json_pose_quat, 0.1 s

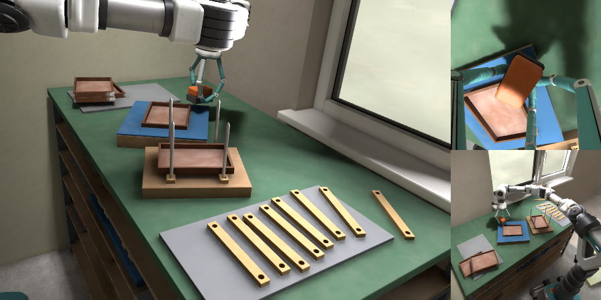R 473 -610 880, 2 9 -100, -84 -54 -6, 37, tips 0 -40 198, 6 17 194, -5 17 193. Base. Camera -722 -491 1290, 88 -16 -44, -14 -99 8
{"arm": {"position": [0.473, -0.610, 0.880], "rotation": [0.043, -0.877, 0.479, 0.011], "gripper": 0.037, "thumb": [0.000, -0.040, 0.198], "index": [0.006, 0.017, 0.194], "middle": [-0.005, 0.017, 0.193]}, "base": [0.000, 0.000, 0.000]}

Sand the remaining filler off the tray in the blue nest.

{"arm": {"position": [0.509, -0.570, 0.881], "rotation": [0.028, -0.919, 0.393, 0.017], "gripper": 0.022, "thumb": [0.000, -0.005, 0.190], "index": [-0.005, -0.003, 0.187], "middle": [0.005, -0.003, 0.186]}}
